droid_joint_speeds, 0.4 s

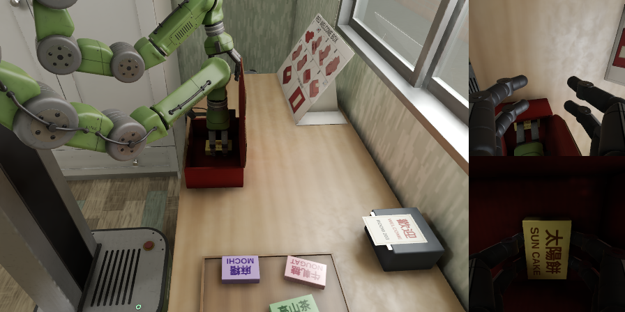R joints -42 25 12 68 131 133 85, 455 142 18, 0 0 -100, 3 100 0, 50, tips 18 -32 146, 18 34 146, -18 33 147, -18 -33 147. L joints 25 -14 69 69 73 -151 -139, 492 344 159, 22 -8 -97, 97 -3 22, 50, tips 19 33 147, 18 -33 147, -18 -33 147, -18 33 147. Torso joints 646. Base. Camera 454 -647 646, 5 76 -65, 100 -6 0

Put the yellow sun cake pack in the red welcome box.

[0.00, 0.01, 0.00, -0.01, 0.01, -0.01, 0.01, 0.51, 0.000, -0.044, 0.005, 0.000, 0.053, 0.008, 0.000, 0.051, 0.007, 0.000, -0.051, 0.007, 0.00, 0.00, 0.00, 0.00, 0.00, 0.00, 0.00, 0.60, 0.000, 0.000, 0.000, 0.000, 0.000, 0.000, 0.000, 0.000, 0.000, 0.000, 0.000, 0.000, 0.000, 0.000, 0.000, 0.000]
